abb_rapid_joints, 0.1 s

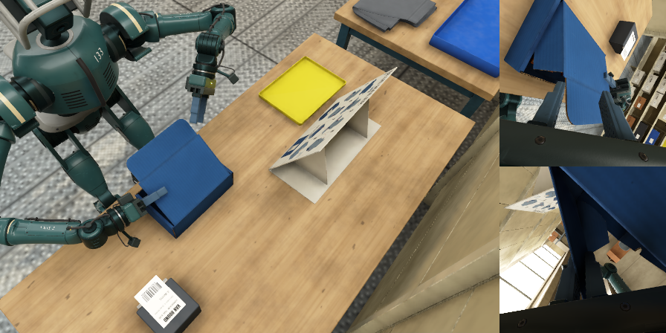R joints 60 53 -68 96 -27 43 -138, 503 -83 915, 14 98 -11, -59 0 -81, 8. L joints 81 59 -58 118 101 -66 84, 451 124 1006, 34 -66 -67, 26 -62 74, 45. Torso joints 264. Base. Camera 997 -319 1873, -32 41 -85, 76 65 3
T_ROB_R: MoveAbsJ [60.3,52.6,-67.6,95.5,-26.6,42.6,-137.8], vmax, fine, tool0;
T_ROB_R: g_MoveTo 8.3;
T_ROB_L: MoveAbsJ [81.2,59.1,-58.0,118.0,100.6,-65.8,83.6], vmax, fine, tool0;
T_ROB_L: g_MoveTo 45.4;
Set_torso [264.1];
Set_base [0.0,0.0,0.0];

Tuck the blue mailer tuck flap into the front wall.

T_ROB_R: MoveAbsJ [60.1,52.5,-67.5,95.5,-26.5,42.5,-137.9], vmax, fine, tool0;
T_ROB_R: g_MoveTo 5.5;
T_ROB_L: MoveAbsJ [87.6,52.3,-61.0,119.7,92.8,-72.6,89.1], vmax, fine, tool0;
